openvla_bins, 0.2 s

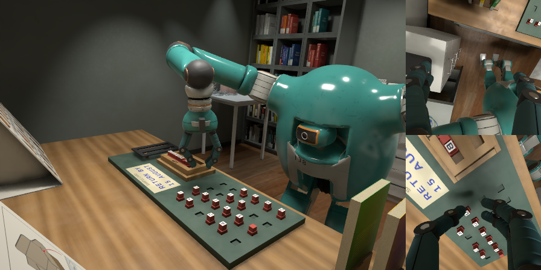R -6 73 730, 1 94 33, 99 -6 12, 24, tips 0 -21 146, 12 20 147, -12 20 146. L 469 -69 485, -5 96 29, -77 -22 60, 126, tips 0 75 145, 12 -74 147, -12 -74 147. Base. Camera 376, 4 -96 -29

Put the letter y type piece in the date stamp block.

143 137 99 128 128 128 49 128 128 128 128 128 128 128 128 128 128 128 128 128 128 128 255 128 128 128 128 128 128 128 128 128 128 128 128
